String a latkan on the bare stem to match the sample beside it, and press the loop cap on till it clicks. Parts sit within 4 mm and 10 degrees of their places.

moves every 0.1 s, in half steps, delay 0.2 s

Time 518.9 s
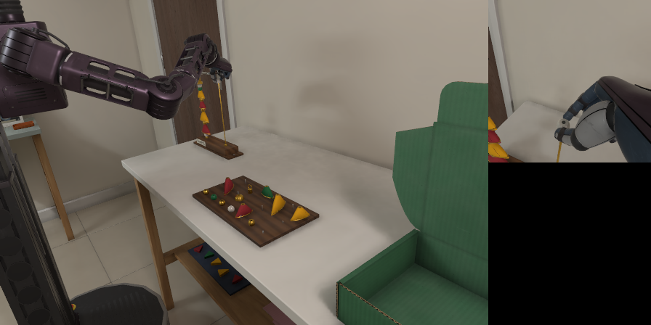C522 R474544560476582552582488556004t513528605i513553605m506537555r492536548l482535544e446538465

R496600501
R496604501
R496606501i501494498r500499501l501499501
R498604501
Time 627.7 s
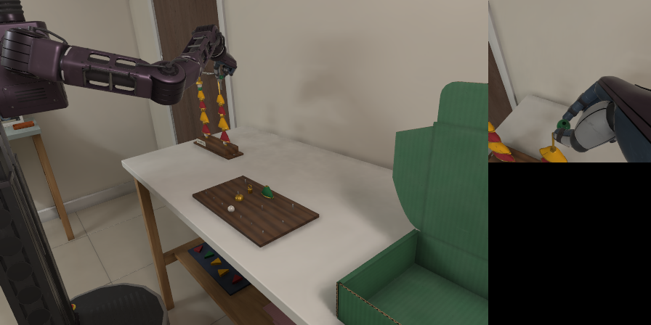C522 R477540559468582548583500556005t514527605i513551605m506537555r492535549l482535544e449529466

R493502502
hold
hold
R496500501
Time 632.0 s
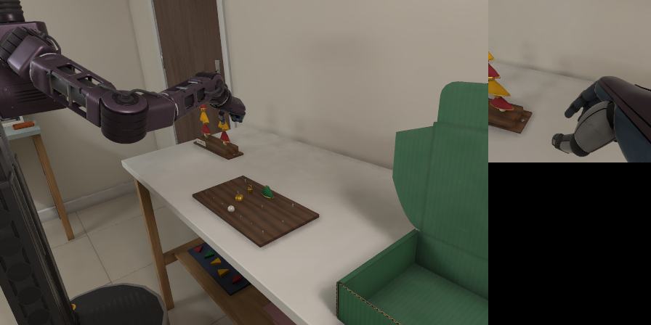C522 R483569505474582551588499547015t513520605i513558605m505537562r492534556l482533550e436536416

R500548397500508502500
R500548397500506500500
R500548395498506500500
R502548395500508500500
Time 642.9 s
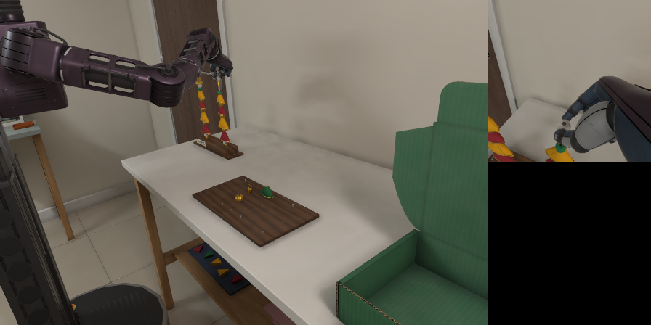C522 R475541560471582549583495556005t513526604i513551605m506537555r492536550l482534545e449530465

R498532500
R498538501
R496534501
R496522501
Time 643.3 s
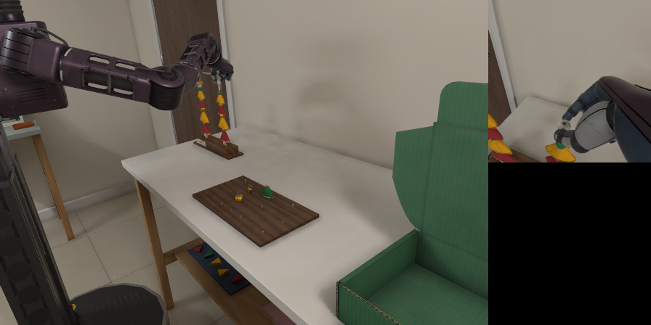C522 R475545560471582549583495556005t513526604i513551605m506537555r492536550l482534545e448532464

hold
R498500501
hold
hold
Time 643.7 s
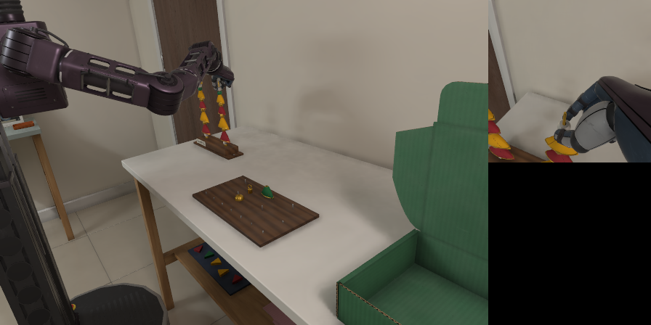C522 R475550560471582549583495556005t513526604i513551605m506537555r492536550l482534545e447535464

hold
Rt502506499
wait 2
R496500501t501504499i500497499
Rt500496501i499507502m500500501r500499500
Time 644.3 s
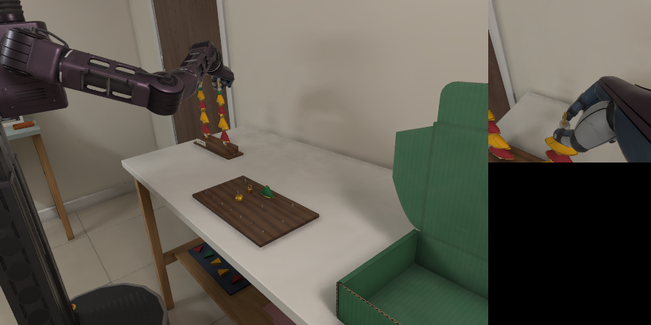C522 R475550560471582549583495556005t514526605i513551605m506537555r492536550l482534545e447535464

Rt499481502i499521502m500499503r500499501l501500501
R498498501t498468500i498529500m499500504r500499504l501499502
Rt499471498i500525498m499501504r500499504l501498503
Rt499480497i501518497m500500505r500500503
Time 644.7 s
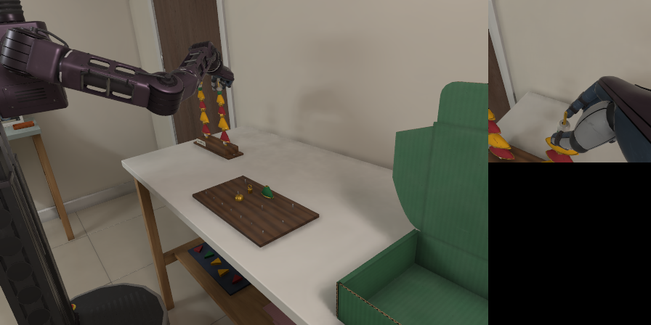C522 R475550560471582549583495556031t513510607i512570607m506537558r492535551l482534546e447535464

Ri501510498r500500502l500500501
Rt500495499m500499502r500500502l500500501
hold
R502496492t500508500i500492499l500500502
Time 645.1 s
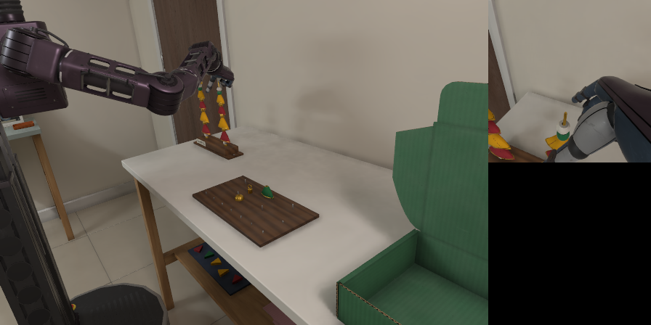C522 R475550561471582549583495556059t512491604i512588604m505537562r492534554l482532548e447535464

R512490478t500512497i500488494
R523484458t500512494i500487489l500501501
R532482438i500489488
R531492427495508497500i501490492e507488440
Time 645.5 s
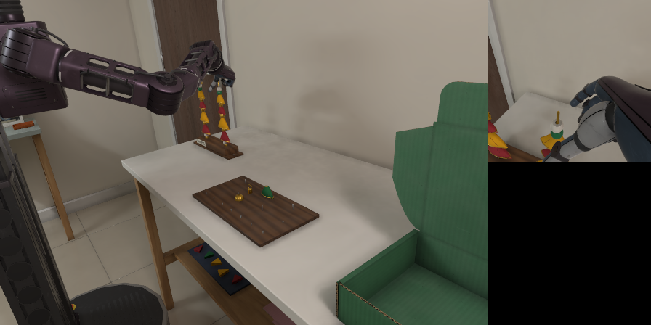C522 R477549556472582549583495556041t512501602i512574599m505537563r492534555l482532550e448534460

R520508429489522495500t503496492i500496496e502494443
R506522436485532494500i500496499e496502450
R499532438483536494500t499504488i500498500
R497536439482534491500t500504497i500499500
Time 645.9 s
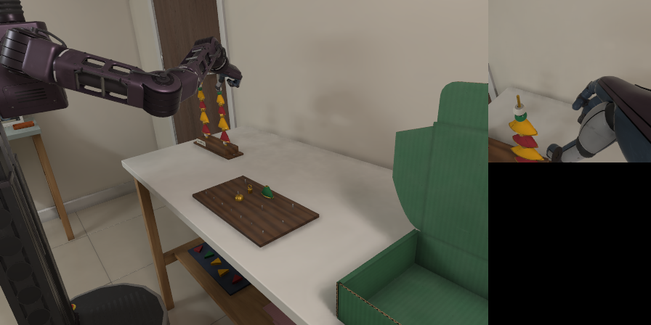C522 R482549543478585548588495548031t513507600i513566591m505537563r492534555l482533550e449533451

R497538439481534493500t500502501i500496500m500500499r500500499l500500499
R497538439481536493500t501503497i500500501m501500500r499500500l500499500e496496466
R497538439481536493500t500500496i500501500m501500500l500499500e502480468
R497536441482536491500i500501500m500500501l500500501e506472470
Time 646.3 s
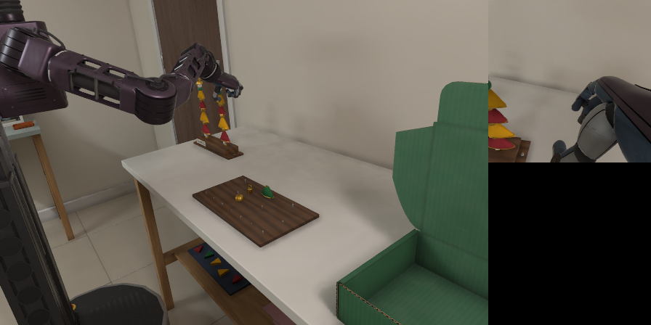C522 R483557530493591541597495526027t513510595i514563591m505537562r492534555l482533550e447535443

R497538441481534493500t500502499m499500500e507470479
R496538443481534493500t500504500i500496499m499500499r501500499l500501499e516446486
R498538444481534493500t500502500i500501500m500500499r501500500l501500500e526408496
R501540432486530497500t500502500i500499500l501500500e520404493
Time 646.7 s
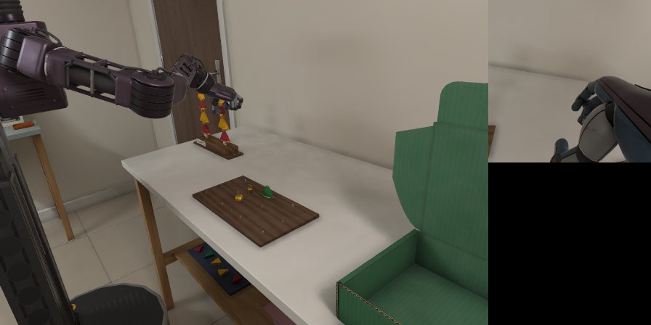C522 R483566516509596527600491499024t513513591i513563591m505537562r491534555l482533550e448528437

R503548416494524500500i500502500m500500501e505432472
R502556405501520504500i500501500e490470450
R501560401502518507500e479500437
R501562401502516507500e472512431
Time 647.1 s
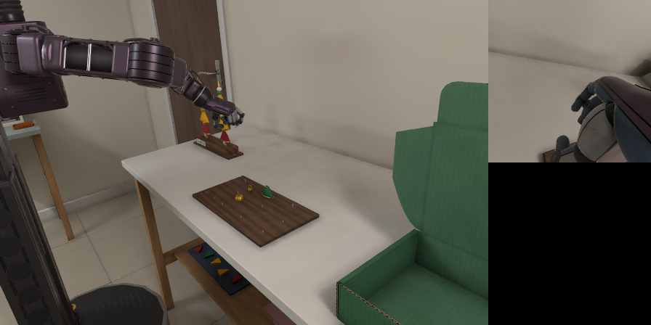C522 R484575500514597520598490481023t513515591i514564591m505536562r492534555l483533550e450514431

R501564399502516507500
R501562399505518505500
R501562399505518505500
R501560401503516505500
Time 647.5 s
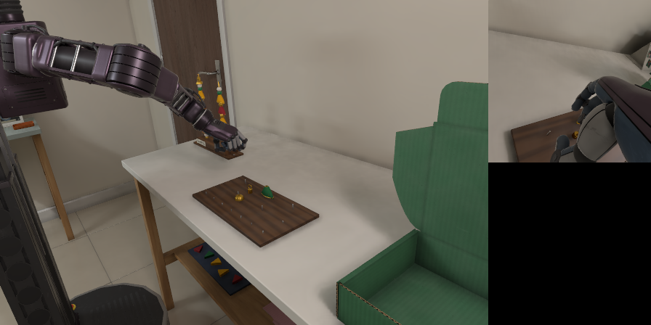C522 R484587482512597521596494471023t513515591i514564591m505536563r492534555l483533550e446516421

R501556407503516505500
R501548422503514503500
R501536440503510503500
R501520465501506502500
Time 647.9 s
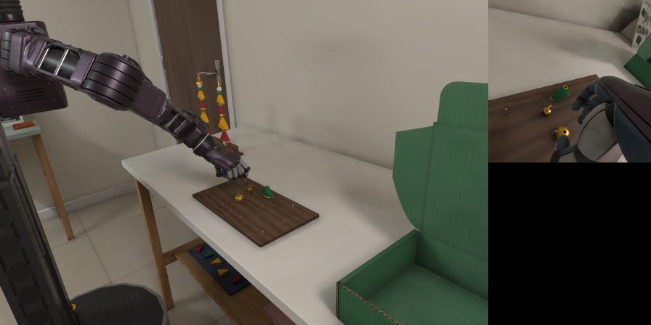C522 R485599463511597523592499460023t513515591i514564591m505536563r492534555l483533550e439519411

R500508485
hold
hold
hold
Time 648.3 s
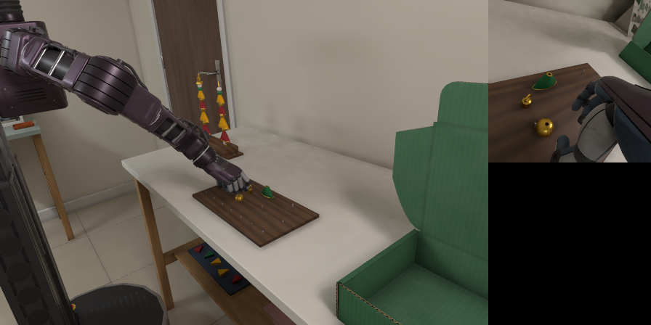C522 R485603456511597523590500457023t513515591i514564591m505536563r492534555l483533550e436520407

hold
hold
R499498504
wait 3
R504508507
R507520514
R507532520
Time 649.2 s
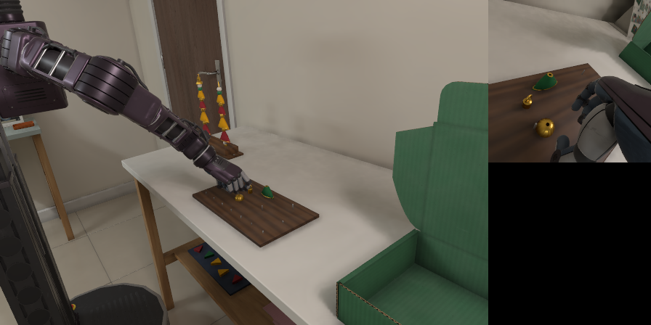C522 R485603457511597523590500457023t513515591i514564591m505536563r492534555l483533550e436520408

R507536522
R506534518
R504526509
R501514504
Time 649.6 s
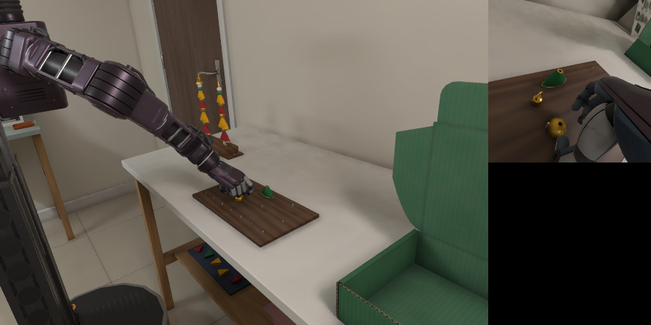C522 R487608460511597524590500457023t513515591i514564591m505536563r492534555l483533550e438523412

hold
hold
hold
Rt501504500i500495500
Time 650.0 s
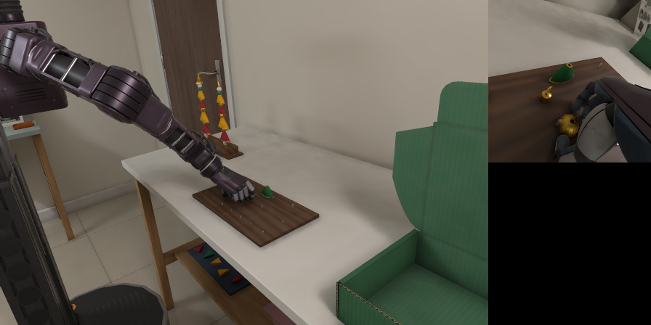C522 R488612461511597523590500457023t513515590i514564591m505536563r492534555l483533550e439526415

hold
Ri501495500
Rt501503500i501495500
Rt500502500i500495500
Rt500502500i500495500
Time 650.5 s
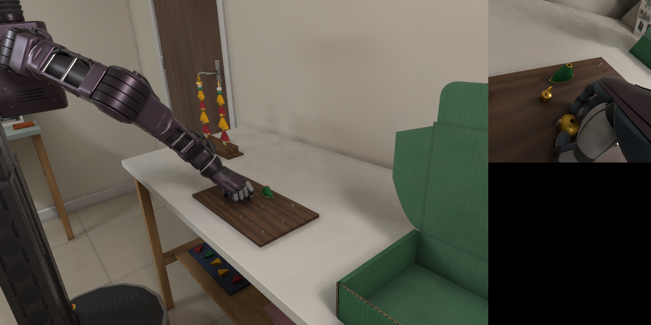C522 R488612461511597523590500457016t514519590i514559591m505536563r492534555l483533550e439526415

Rt500503500i500495500
Rt500501500i500499500
Rt500501499i500498499m500500499l500500499
Rt500504498i501495498m500500497r500500498l500500498
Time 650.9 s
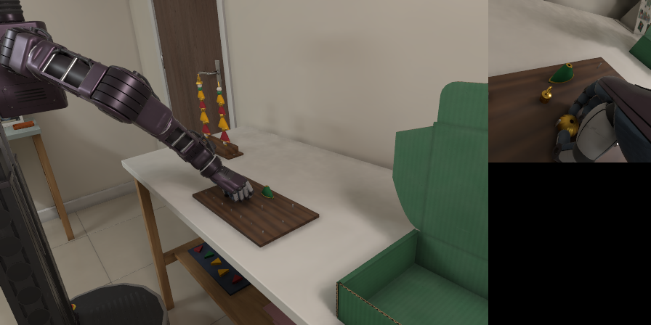C522 R488612461511597523590500457012t514521591i514555592m505536563r492534555l483533550e439526415

Rt500506498i501494497
Rm500500497r500500497l500500498
Rt501507498i502492497m500500497l501500498
R498500500t501507497r500500498
